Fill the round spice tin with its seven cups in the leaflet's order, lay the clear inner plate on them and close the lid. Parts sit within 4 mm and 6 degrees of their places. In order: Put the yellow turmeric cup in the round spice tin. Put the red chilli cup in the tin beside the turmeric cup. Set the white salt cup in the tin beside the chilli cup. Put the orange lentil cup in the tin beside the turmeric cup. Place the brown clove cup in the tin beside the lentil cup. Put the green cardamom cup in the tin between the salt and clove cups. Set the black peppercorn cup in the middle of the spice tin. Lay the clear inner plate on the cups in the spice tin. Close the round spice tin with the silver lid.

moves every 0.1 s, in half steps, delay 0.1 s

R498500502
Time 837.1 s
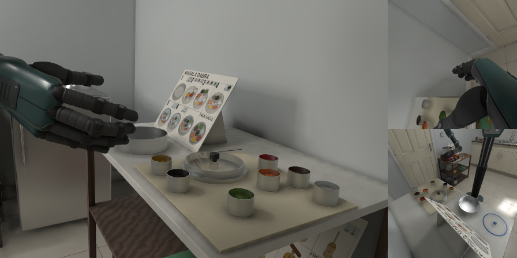C513 R473514353576516563556532424096t515488623i521606624m504606625r487607622l472604602e460435325

Rm500498500
Ri498500500m500481499r500489501l500498501
Ri496500500m500456485r500458494l502476507
Ri495500500m502446462r502437467l506446496
R500498502m502461457r503451448l507440468
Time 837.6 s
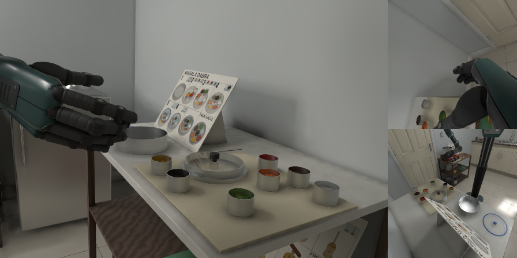C513 R473514352576516563556532424091t515488623i519605624m504582622r487588622l472597606e460435325

Ri498500500m502484470l505463455
Rl501490466
Rm500499494
Rm500500496r500500498l500502495
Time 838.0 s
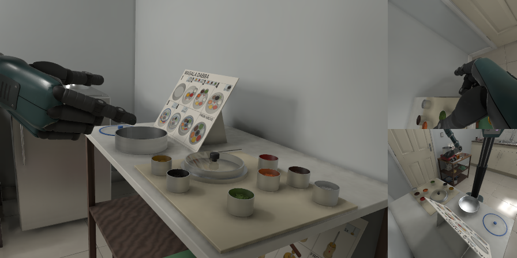C513 R473514353576516563556532424072t515488623i515605624m506544579r490540571l479538566e460435325

Rm500500497r500501496l501501497
R499504504504502501500
R498508508511502505500r500500498l500500499
R499514512519504508500r500500499
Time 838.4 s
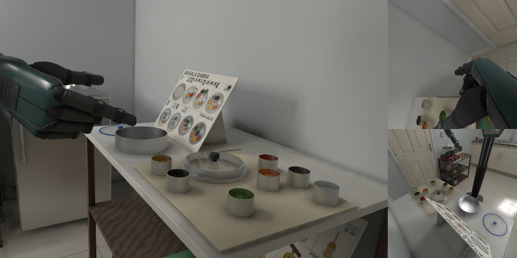C513 R473514353577515562556533424072t515488623i515606624m506544574r490540567l479539560e460435325

R503518515526508512500
R504524519533510516500
R503530523539512519500
R502536527545514520500
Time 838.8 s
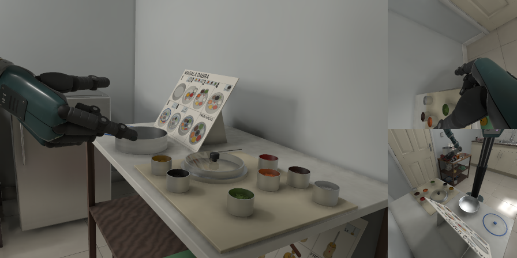C513 R474518356579510561548552430072t515488623i515606624m506544574r490540566l479539560e460436326

R501538533552518524500
R500542537555520529500
R499546541558524534500
R496550544561526537500
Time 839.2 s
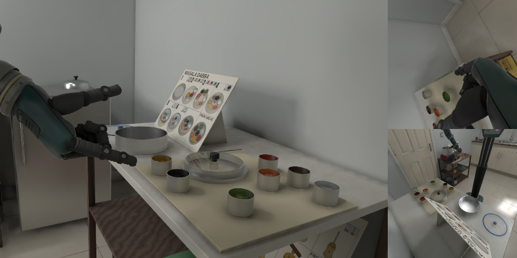C513 R475526362585502553529582451072t515488623i515606624m506544574r490540566l479539560e461440327

R495550548563530539500e509510512
R492550554562534543500e511510515
R488550561561536547500e509508512
R482548561561536549500e508506510
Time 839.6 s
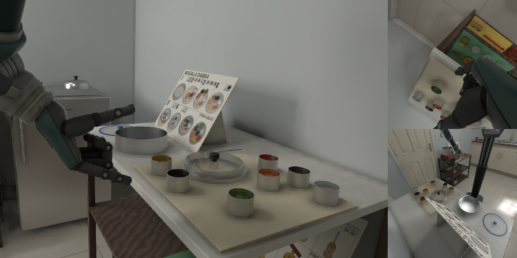C513 R475537372594507534496600493072t515488623i515606624m506544574r490540566l479539560e462443329

R479544567558538550500e509506512
R472540569555538554500e509508514
R469534571551540555500e509508514
R467528572547538556500e509506514
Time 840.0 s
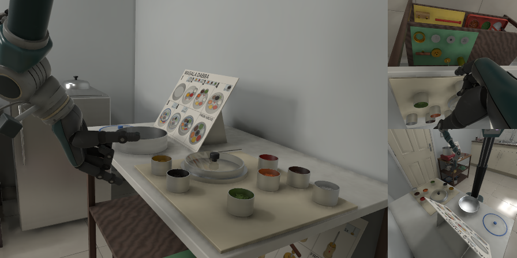C513 R471548385594531516465584541072t515488623i515606624m506544574r490540566l479539560e464446333

R465522572542536557500e509504514
R462516569537536556500e509506514
R460508567531534552500e509504512
R463500561527530551500e508500512
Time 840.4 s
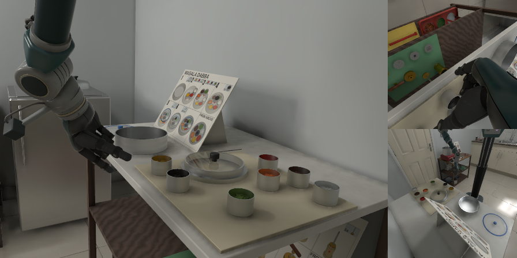C513 R463555400576564507453547575072t515488623i515606624m506544574r490540566l479539560e467448336

R465496556524526549500e507500514
R466494550519522543500e508500512
R469492544514520538500e505502507
R473490537511516533500e505500507
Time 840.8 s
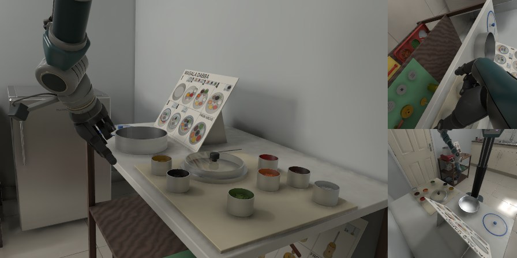C513 R454555413550586508458516589072t515488623i515606624m506544574r490540566l479539560e469449340

R477490530508512527500e505498507
R482492523506510520500e503500505
R487494513505506513500
R492496506503504507500
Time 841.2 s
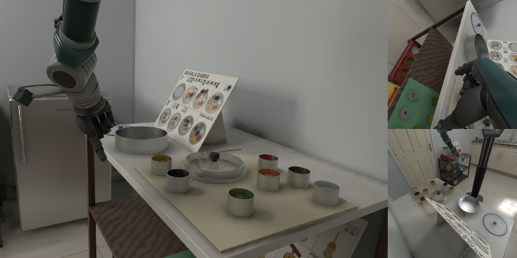C513 R449554419532594510466502594072t515488623i515606624m506544574r490540566l479539560e470449341

hold
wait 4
R496498501
R494498501
hold
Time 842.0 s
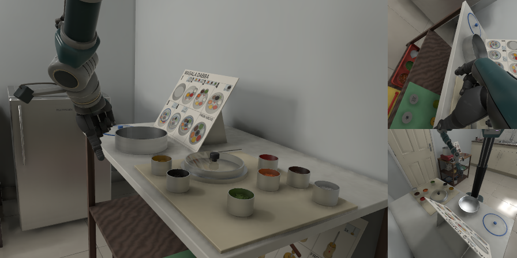C513 R449554420530595510467500595072t515488623i515606624m506544574r490540566l479539560e470449341

hold
hold
B502500500
B508500499
B519500498
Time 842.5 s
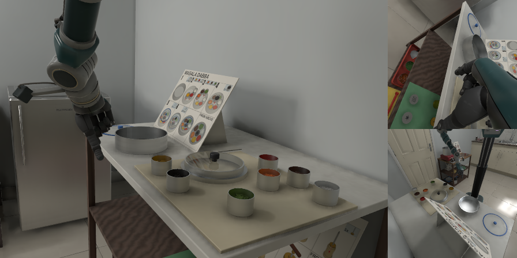C513 R448554420530595510467500595072t515488623i515606624m506544574r490540566l479539560e470449342

B530500497
B539500497
B546500496
B550501496
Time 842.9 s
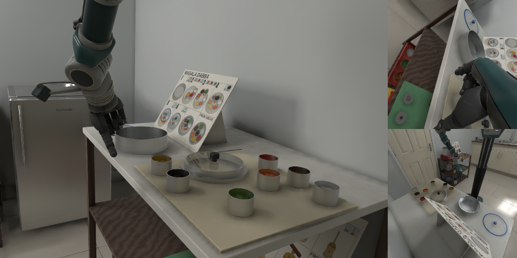C513 R456553428530595510468500595072t515488623i515606624m506544574r490540566l479539560e477449349

B551501495
B549500495
B545500496
B539500497
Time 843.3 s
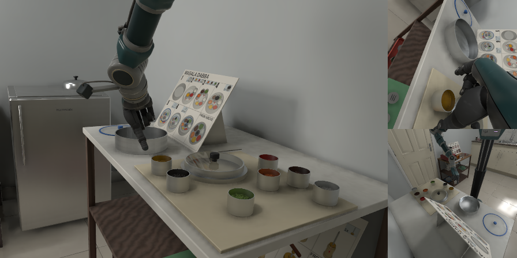C513 R471554443530595509470500595072t515488623i515606624m506544574r490540566l479539560e491449364

B530500497
B520500498
B509500499
hold
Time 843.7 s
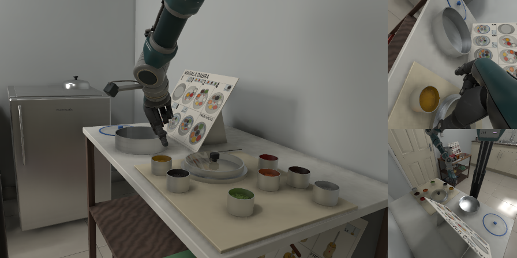C513 R481554453530595509470500595072t515488623i515606624m506544574r490540566l479539560e500449372

hold
hold
hold
hold
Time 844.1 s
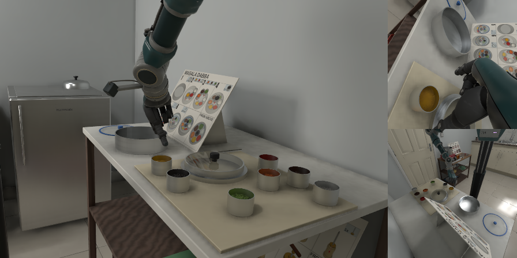C513 R481553452530595509470500596072t515488623i515606624m506544574r490540566l479539560e500449373

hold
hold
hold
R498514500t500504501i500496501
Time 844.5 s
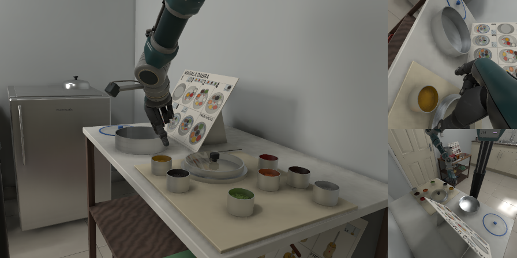C513 R481554453530595509470500596072t515488623i515606624m506544574r490540566l479539560e500449373

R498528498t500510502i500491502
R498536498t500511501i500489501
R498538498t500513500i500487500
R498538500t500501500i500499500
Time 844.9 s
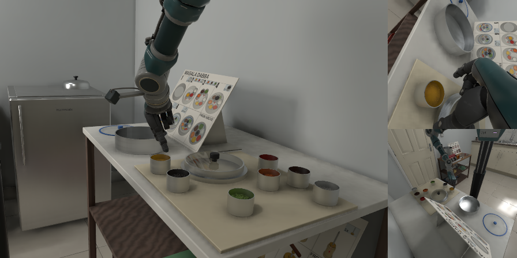C513 R482559452530595509470500596058t515497625i515596626m506544574r490540566l479539560e500453374

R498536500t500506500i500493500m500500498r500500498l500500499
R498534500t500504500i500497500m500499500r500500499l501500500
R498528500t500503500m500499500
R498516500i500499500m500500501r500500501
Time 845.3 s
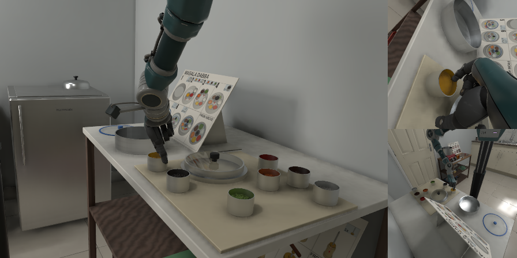C513 R482567452530595509470500596046t515505625i515588626m506544573r490540565l479539559e499459377

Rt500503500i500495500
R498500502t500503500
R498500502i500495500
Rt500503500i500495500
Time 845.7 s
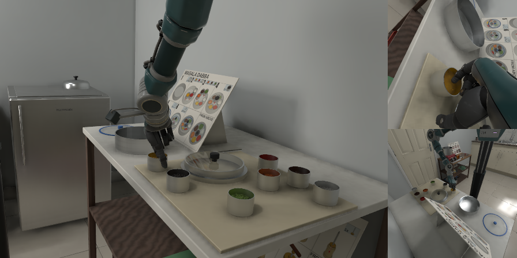C513 R482569452530595509470500596042t515507625i515584625m506543574r490540566l479539560e499460377

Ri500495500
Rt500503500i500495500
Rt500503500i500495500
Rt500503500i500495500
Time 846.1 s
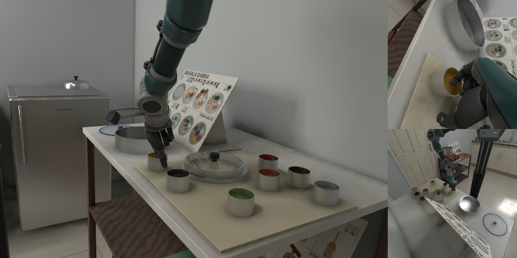C513 R482569452530595509470500596036t515510625i515578626m506543574r490540566l479539560e499460377

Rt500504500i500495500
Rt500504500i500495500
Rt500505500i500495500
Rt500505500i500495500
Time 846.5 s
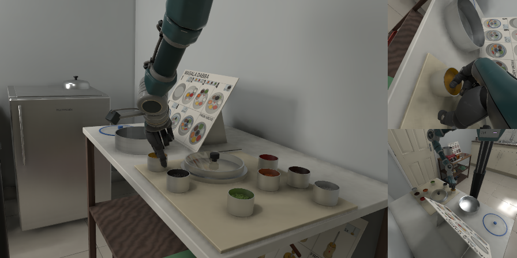C513 R482569452530595509470500596029t515514625i516572626m506543574r490540566l479539560e499460377

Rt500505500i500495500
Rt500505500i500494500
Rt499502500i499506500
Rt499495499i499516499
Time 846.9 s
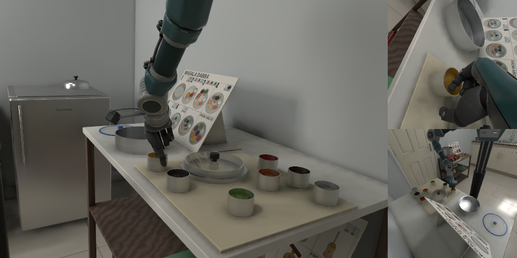C513 R482569452530595509470500596020t515520625i516566626m506543574r490540566l479539560e499460377

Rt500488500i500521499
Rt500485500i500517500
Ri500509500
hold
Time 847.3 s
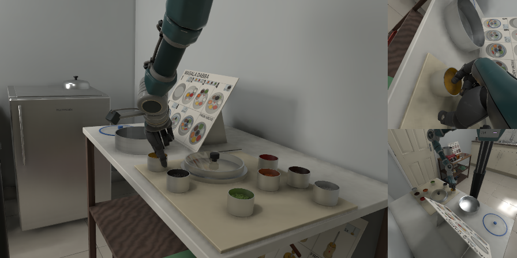C513 R482569452530595509470500596040t515510625i515586625m506544574r490540566l479539560e499460377

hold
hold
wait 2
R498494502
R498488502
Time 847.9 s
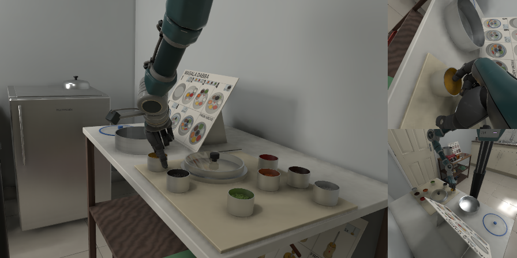C513 R482569452530595509470500596047t515504625i515589625m506544574r490540566l479539560e499460377

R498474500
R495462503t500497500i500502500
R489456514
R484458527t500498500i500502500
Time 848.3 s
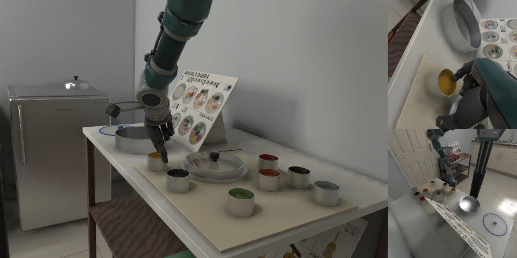C513 R482564452530595509470500596048t515504625i515590625m506544574r490540566l479539560e499457376

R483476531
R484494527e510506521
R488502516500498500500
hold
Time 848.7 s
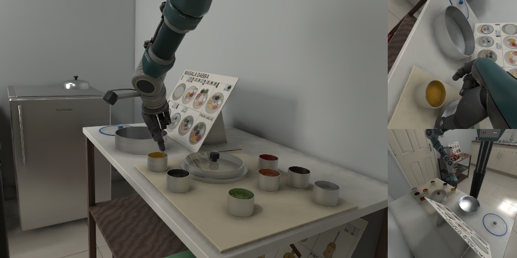C513 R479559458530595509470500596051t515502625i515592625m506544574r490540566l479539560e501456379

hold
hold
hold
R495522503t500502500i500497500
